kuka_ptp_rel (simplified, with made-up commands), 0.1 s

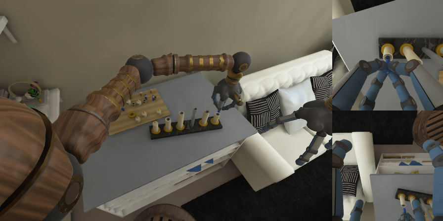R joints 68 98 -92 120 95 -83 -38, 584 -340 278, 1 -1 -100, 0 100 -1, 195, tips 0 -110 179, 109 0 179, 0 109 179, -109 0 179. L joints 14 80 -88 79 79 -90 52, 738 -49 171, 0 0 -100, -97 23 0, 8, tips 0 13 179, 13 0 179, -1 -14 179, -15 0 178. Torso joints 386. Base. Head 22 50. Camera 109 26 805, 59 24 -77, 37 -93 0

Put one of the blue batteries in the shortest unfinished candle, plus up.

L: PTP_REL {A1 0.06, A2 -0.44, A3 -0.21, A4 -0.06, A5 -0.39, A6 0.30, A7 -0.08}
L: GRIP(0.0)
